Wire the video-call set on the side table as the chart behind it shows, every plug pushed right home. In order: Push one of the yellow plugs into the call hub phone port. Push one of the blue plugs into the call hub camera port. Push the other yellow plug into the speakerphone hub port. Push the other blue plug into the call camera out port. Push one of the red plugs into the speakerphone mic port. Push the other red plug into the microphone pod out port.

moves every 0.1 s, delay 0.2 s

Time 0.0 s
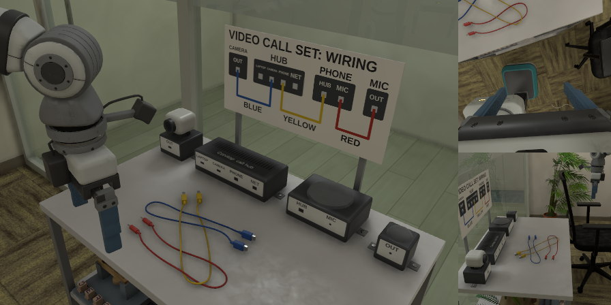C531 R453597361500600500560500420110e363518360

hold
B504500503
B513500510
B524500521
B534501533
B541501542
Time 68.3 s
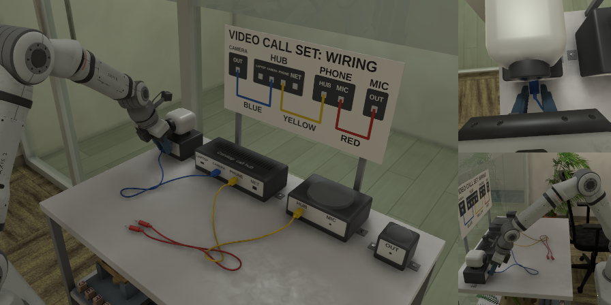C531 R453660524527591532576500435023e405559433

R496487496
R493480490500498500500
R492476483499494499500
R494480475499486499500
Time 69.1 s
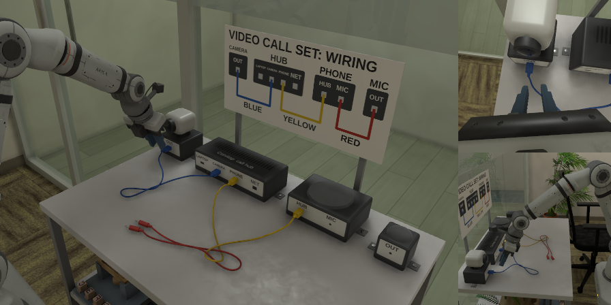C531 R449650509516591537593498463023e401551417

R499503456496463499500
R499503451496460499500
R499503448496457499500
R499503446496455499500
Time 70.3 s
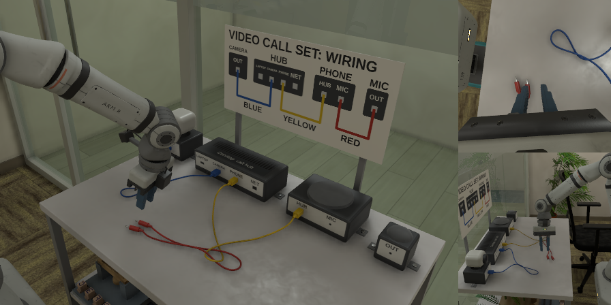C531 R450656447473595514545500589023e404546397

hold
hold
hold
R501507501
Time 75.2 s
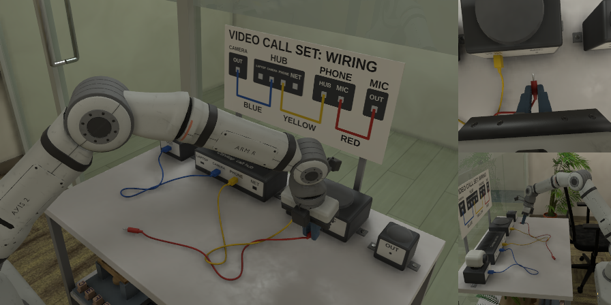C531 R549658427518596522576501435011e453574396

hold
hold
hold
R504500503
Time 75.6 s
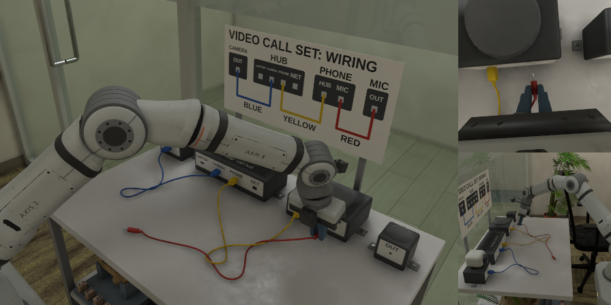C531 R552660429519596522576500435011e455576397

R508501506
R508501507
R506500506
R505499505
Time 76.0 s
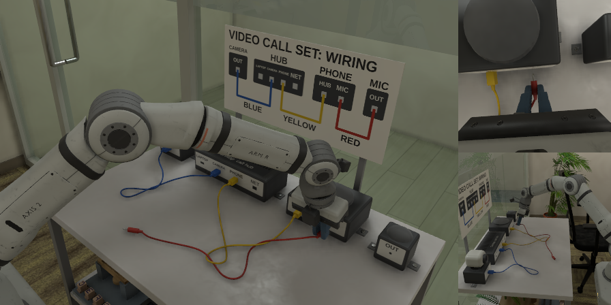C531 R554660431519596522576500435011e457578398

R505500505
R505500506
R505500507
R506501507500500499500
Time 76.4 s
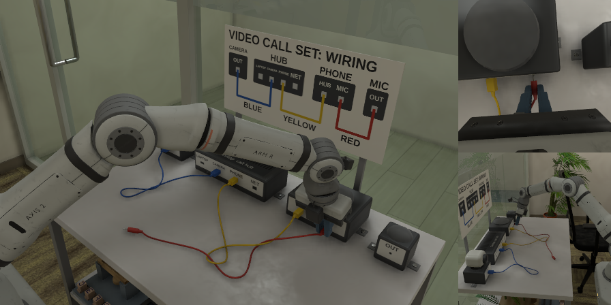C531 R556660433519596522576500435011e459580400

R505501507501500499500
R506501508502500498500
R507501509
hold
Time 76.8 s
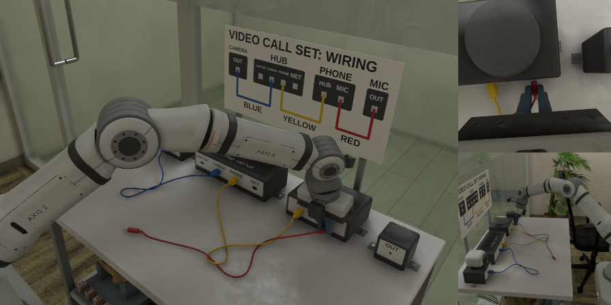C531 R557660434519596522576500434011e459582400

hold
R503501504
R502501502501499499500
R500501500500499500500
R499500499
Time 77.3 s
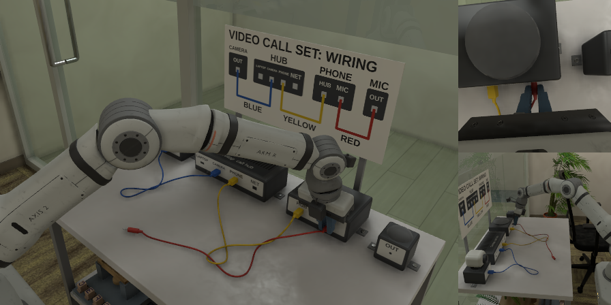C531 R558660435519595522576500434011e460582401

R498500499
hold
hold
R498500499499500501512
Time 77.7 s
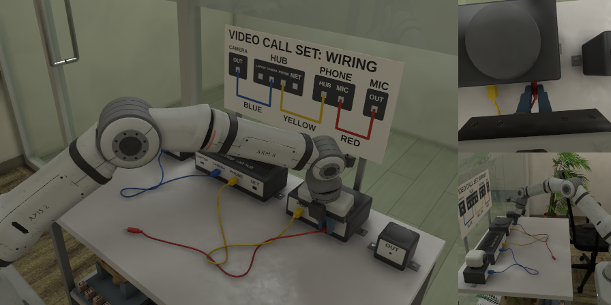C531 R558660435520595523576500435011e459581400

hold
hold
R500500499
R499495498
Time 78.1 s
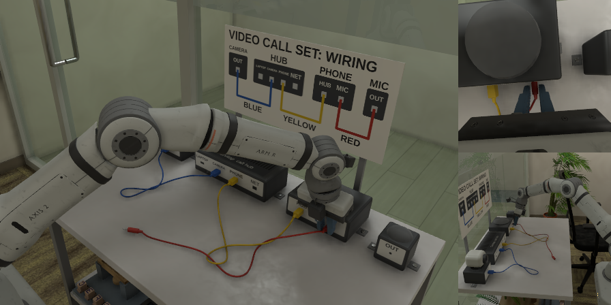C531 R557660435519596522576500435023e459581401

R497485496
R491477495501497500500
R482474495501492500500
R466479499502482501500
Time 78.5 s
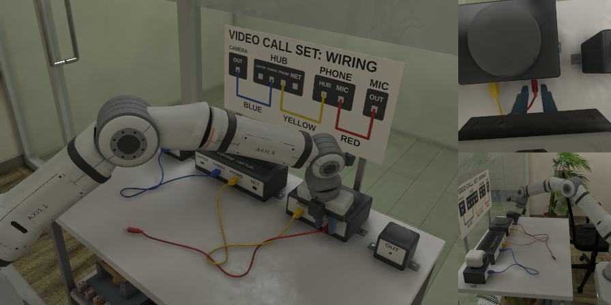C531 R557658434519596522576500435023e458580400

R448490504504470502500
R436499507505463502500
R431502507505460502500
R430502507505458502500
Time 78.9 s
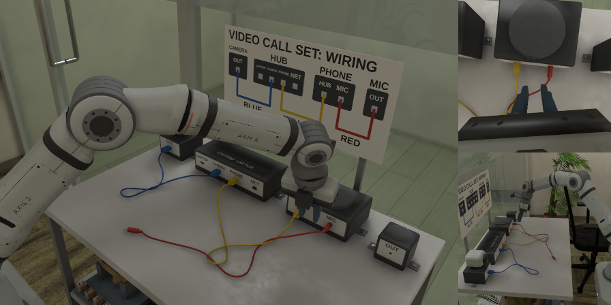C531 R539650434509595531593503463023e446567396

R430503506505458502500
R430503506505458502500
R430502506505458503500
R431502505505458503500
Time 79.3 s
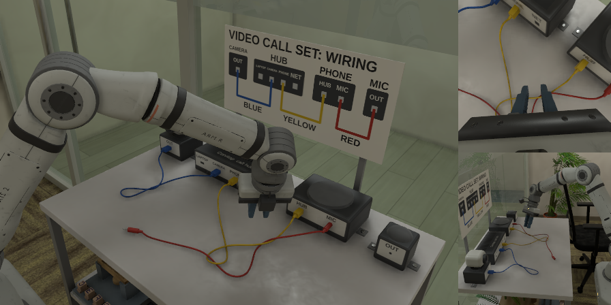C531 R510651436486592536597505523023e435558395

R431502504505459502500
R430502503505459502500
R431503502505458503500
R434505502504463503500
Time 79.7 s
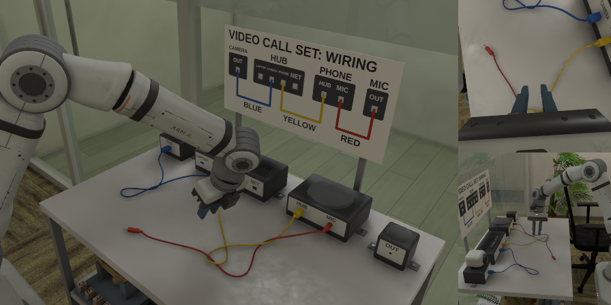C531 R480652438464589528566504575023e424553397

R438508503503473502500
R448510503502483501500
R463510502
R479507501
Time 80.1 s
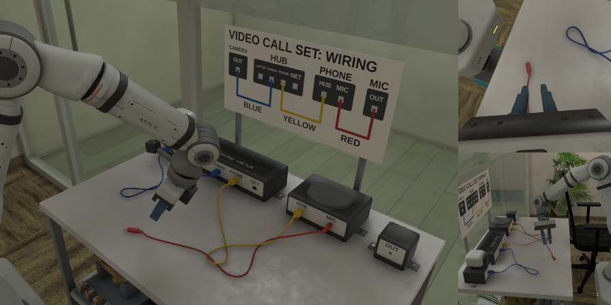C531 R453655439452587512524500597023e413549398

hold
hold
hold
hold
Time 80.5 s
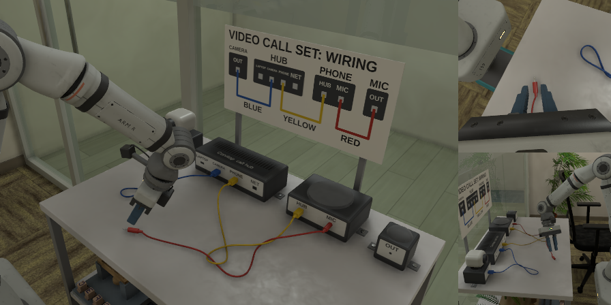C531 R445657439451587511521500598023e411548398

R499508500
R498517501
R498521501499499500500
R499520500
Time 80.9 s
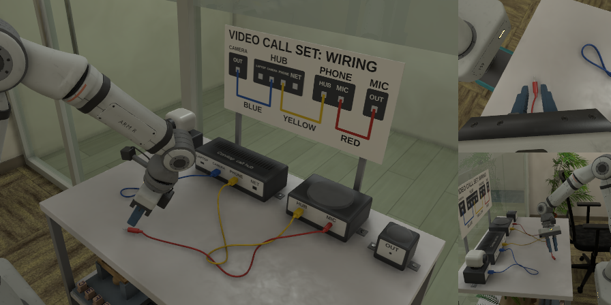C531 R445661439451587511521500598023e413549399

R499515500
R500510500
hold
hold
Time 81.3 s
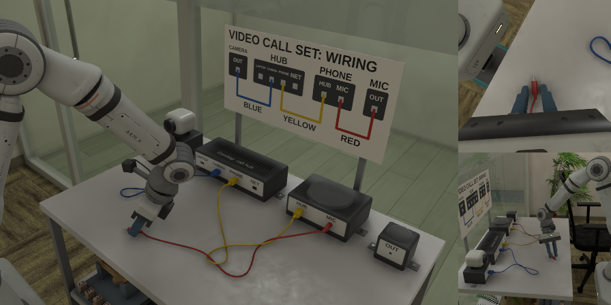C531 R444667439451587510520501598023e417551402

R500501500500500500477
hold
hold
hold
hold
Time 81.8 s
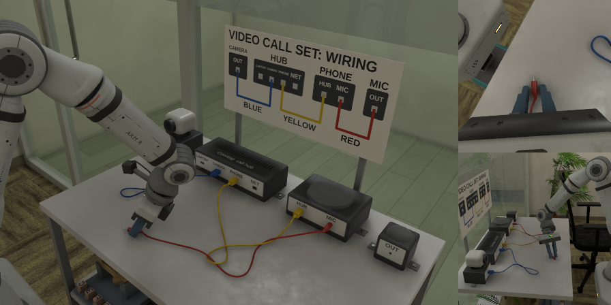C531 R445667439451586510520501598012e417551402

hold
R500499500
R502491500
R504481500
R509470499
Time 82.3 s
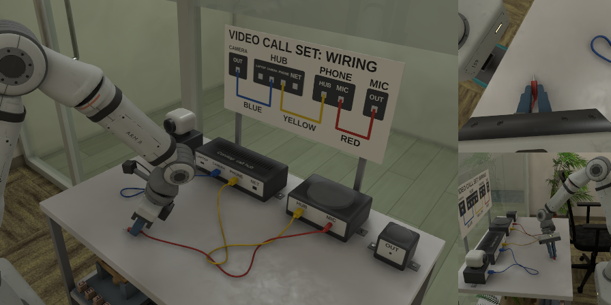C531 R445667439451586510520501598010e417551402

R516466499500503500500
R531471499500516500500
R545480498500530500500
R556487496500537500500
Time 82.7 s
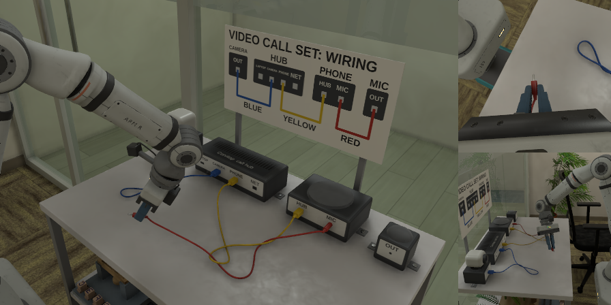C531 R450655439452587512525500597010e413549398

R559491495500539500500
R561494494500539500500
R562495492500539499500
R562496490500539499500
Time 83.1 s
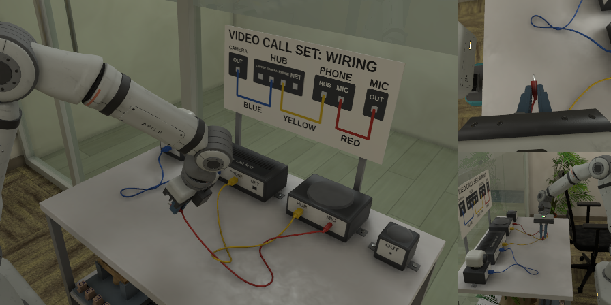C531 R477649437467587538576501565010e420551393

R561497487500537499500
R560499484500531499500
R558501481500524499500
R558503478500521499500
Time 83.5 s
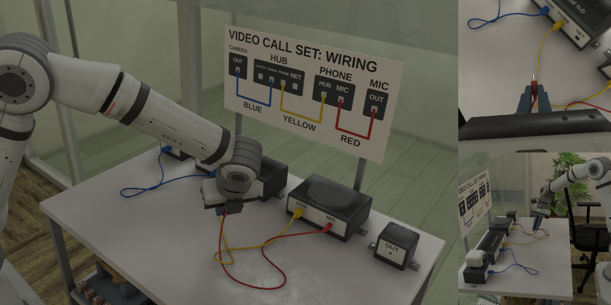C531 R503647432490587549598501518010e428554390

R557505475500520499500
R556506474500520499500
R555507473500520499500
R555507473500520500500
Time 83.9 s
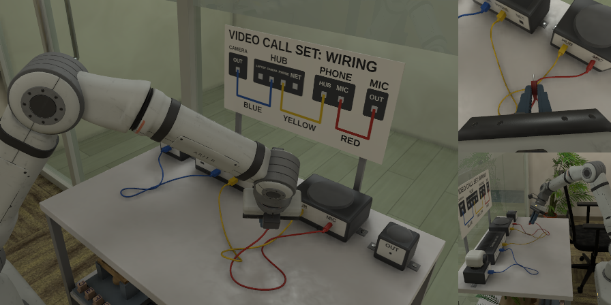C531 R528649422506587550599501488010e440561386

R555507473500520500500
R555507473500520499500
R554507473499520499500
R554508475499520499500
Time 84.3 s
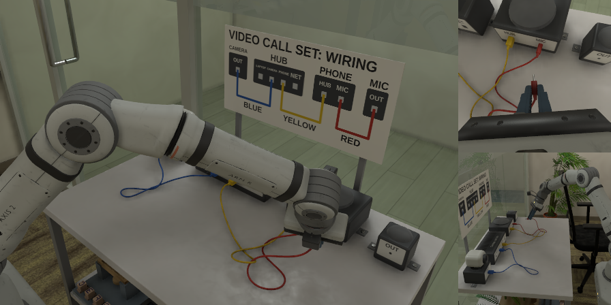C531 R551651410519587546591501459010e452571383

R551509479500519499500
R542511490500514499500
R532512501500507499500
R522512510500503499500
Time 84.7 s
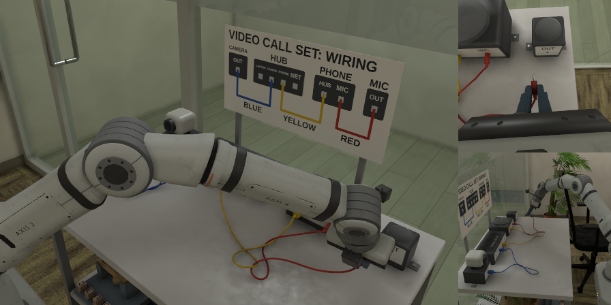C531 R572655402531587539578501437010e464585380

R514511511
R507506508
hold
hold
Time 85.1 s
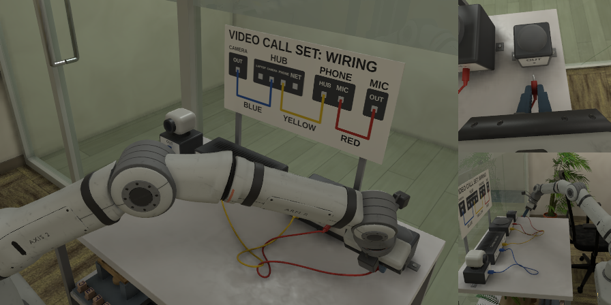C531 R579659406532587538576500435010e469593382

hold
R504500503
R508501506
R509501508
R508500507
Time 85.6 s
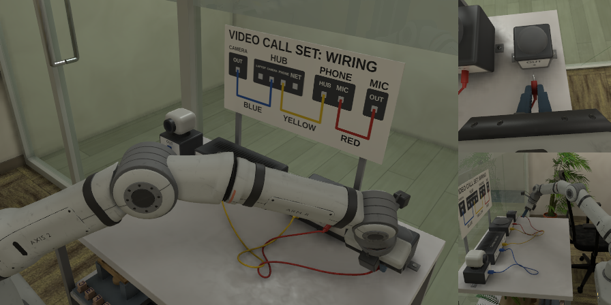C531 R580659406532587538576500435010e470595383

R506500505
R505500505
R505500505
R505500507
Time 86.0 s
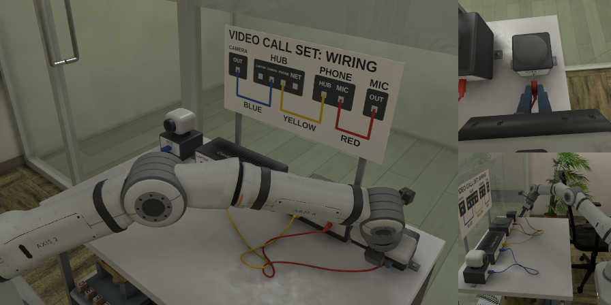C531 R583660409532587538576500435010e473599384

R506500508
R506500508501500498500
R507500509
R508500510502500497500
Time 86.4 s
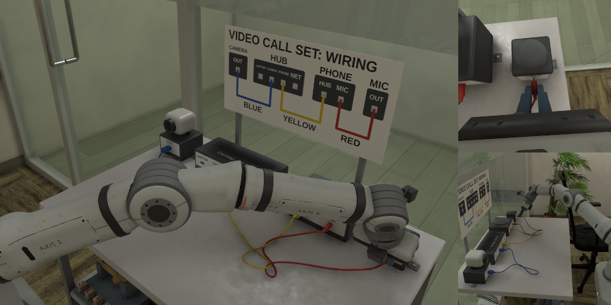C531 R585660410532587538576500435010e474602385

R506501508502500498500
hold
hold
R503501504501500499500
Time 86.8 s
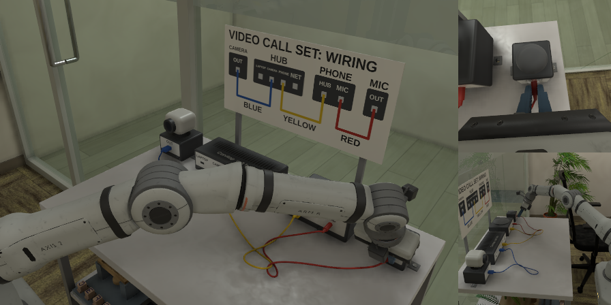C531 R586659412533586538576500435010e474603386

R501501502
R500501501500500500500
R498501499499500501500
hold
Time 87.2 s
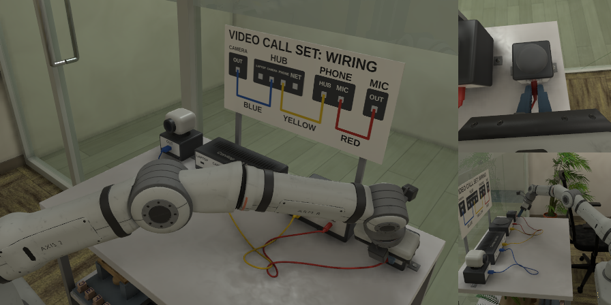C531 R586659412533586538576500435010e474603385

hold
R498501499500500501535
hold
hold
R499500499
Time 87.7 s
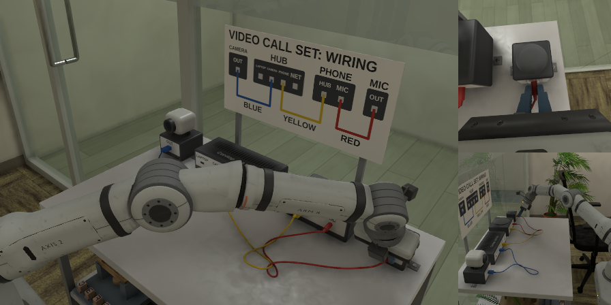C531 R586659412533586538576500435010e474602385

hold
hold
hold
hold
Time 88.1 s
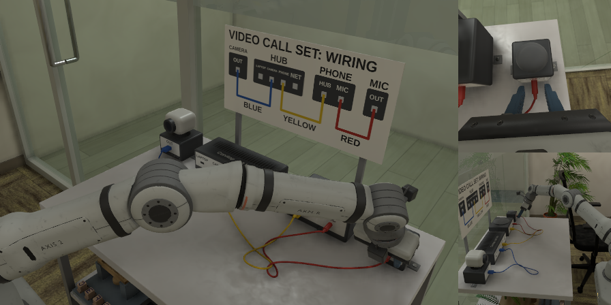C531 R585660411532587538576500435045e474602385

R499499499
R497493497
R495485494
R492477490
